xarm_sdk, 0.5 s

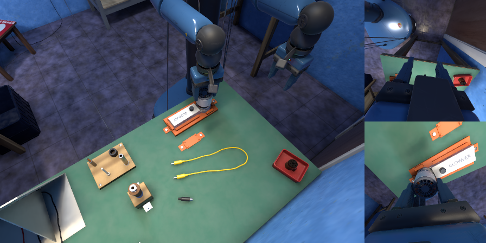R 398 105 92, 0 0 -100, 51 -86 0, 57. L 308 349 127, 0 0 -100, 67 74 0, 59. Base. Camera 847 152 658, -49 -15 -86, -24 97 -3
right.set_servo_cartesian([397.6, 104.8, 91.8, 180.0, 0.3, 30.6])
right.set_gripper_position(514)
left.set_servo_cartesian([308.1, 348.9, 126.8, -179.9, -0.1, 138.0])
left.set_gripper_position(532)
base.move(0.0, 0.0, 0.0)

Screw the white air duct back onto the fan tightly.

right.set_servo_cartesian([397.8, 104.8, 71.7, 180.0, 0.1, 30.6])
right.set_gripper_position(425)
left.set_servo_cartesian([308.0, 348.8, 126.8, -179.9, 0.0, 138.0])
base.move(0.1, 0.0, 0.0)
